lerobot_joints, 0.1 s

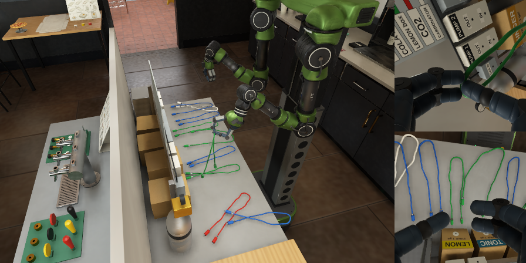R joints 38 -10 135 -18 -99 -145, 310 -417 351, 0 18 -98, -19 97 18, 23, tips 0 -21 129, 12 20 130, -12 20 131. L joints -15 -13 142 -24 -109 -19, 477 184 441, 86 -4 -51, -43 51 -75, 0, tips 0 10 128, 12 -4 130, -12 -5 130. Torso joints 816. Base. Camera 761 1021 1229, -18 -73 -66, -97 26 -2
{"right_j1.pos": 38.1, "right_j2.pos": -10.5, "right_j3.pos": 134.7, "right_j4.pos": -18.0, "right_j5.pos": -99.5, "right_j6.pos": -145.0, "right_grip.pos": 18, "right_thumb_x.pos": 0.0, "right_thumb_y.pos": -20.5, "right_thumb_z.pos": 129.4, "right_index_x.pos": 11.5, "right_index_y.pos": 19.6, "right_index_z.pos": 130.2, "right_middle_x.pos": -11.5, "right_middle_y.pos": 19.7, "right_middle_z.pos": 131.0, "left_j1.pos": -15.2, "left_j2.pos": -13.1, "left_j3.pos": 141.8, "left_j4.pos": -24.1, "left_j5.pos": -108.6, "left_j6.pos": -18.7, "left_grip.pos": 0, "left_thumb_x.pos": 0.0, "left_thumb_y.pos": 9.9, "left_thumb_z.pos": 128.1, "left_index_x.pos": 11.5, "left_index_y.pos": -4.1, "left_index_z.pos": 130.1, "left_middle_x.pos": -11.5, "left_middle_y.pos": -4.6, "left_middle_z.pos": 130.4, "t1.pos": 816.1, "forward.pos": 0.0, "left.pos": 0.0, "turn_left.pos": 0.0}

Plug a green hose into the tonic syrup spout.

{"right_j1.pos": 38.1, "right_j2.pos": -10.5, "right_j3.pos": 134.7, "right_j4.pos": -17.9, "right_j5.pos": -99.5, "right_j6.pos": -145.0, "right_grip.pos": 18, "right_thumb_x.pos": 0.0, "right_thumb_y.pos": -20.9, "right_thumb_z.pos": 129.4, "right_index_x.pos": 11.5, "right_index_y.pos": 19.7, "right_index_z.pos": 130.2, "right_middle_x.pos": -11.5, "right_middle_y.pos": 19.9, "right_middle_z.pos": 131.1, "left_j1.pos": -15.1, "left_j2.pos": -13.0, "left_j3.pos": 141.8, "left_j4.pos": -24.1, "left_j5.pos": -108.9, "left_j6.pos": -18.8, "left_grip.pos": 0, "left_thumb_x.pos": 0.0, "left_thumb_y.pos": 3.4, "left_thumb_z.pos": 124.1, "left_index_x.pos": 11.5, "left_index_y.pos": 0.9, "left_index_z.pos": 127.2, "left_middle_x.pos": -11.5, "left_middle_y.pos": 0.5, "left_middle_z.pos": 126.9, "t1.pos": 816.2, "forward.pos": 0.1, "left.pos": 0.0, "turn_left.pos": 0.0}
